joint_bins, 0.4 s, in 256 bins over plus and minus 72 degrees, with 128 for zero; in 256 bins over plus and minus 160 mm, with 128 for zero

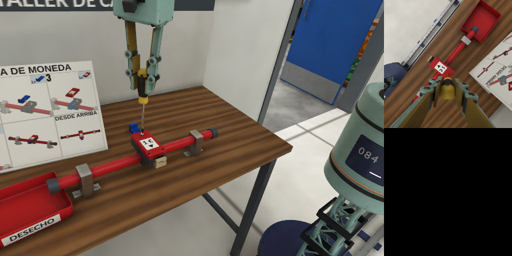R joints 36 40 100 0 40 113, 667 -460 1115, 0 0 -100, 51 -86 0, 32. Torso joints 286. Base. Camera 980 128 1420, -55 -63 -55, -80 59 12

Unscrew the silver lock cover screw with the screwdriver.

128 129 128 128 127 127 0 128 128 128 128
